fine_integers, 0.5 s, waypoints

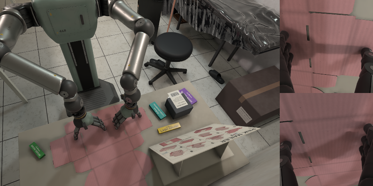R 648 -70 23, 19 9 -98, -7 99 8, 126, tips 0 -77 144, 23 74 147, 0 74 147, -23 74 147. L 656 142 23, 1 -9 -100, -4 100 -9, 126, tips 0 77 144, 23 -74 147, 0 -74 147, -23 -74 147. Base. Camera 1057 -25 898, -51 28 -81, 39 92 7
64817,-7038,2345,-956,29438,1323,12610,0,-7715,14424,2303,7364,14673,0,7364,14673,-2303,7365,14673,65608,14154,2326,-580,31255,-1340,12610,0,7660,14446,2303,-7402,14656,0,-7403,14656,-2303,-7403,14656,0,0,0

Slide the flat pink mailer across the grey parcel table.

57852,-6514,1779,-1167,29593,1742,11654,0,-6872,14792,2303,7360,14675,0,7360,14675,-2303,7360,14675,58632,14683,1774,-1315,31305,-1739,11977,0,7445,14561,2303,-7403,14656,0,-7403,14656,-2303,-7403,14656,-12,14,-6
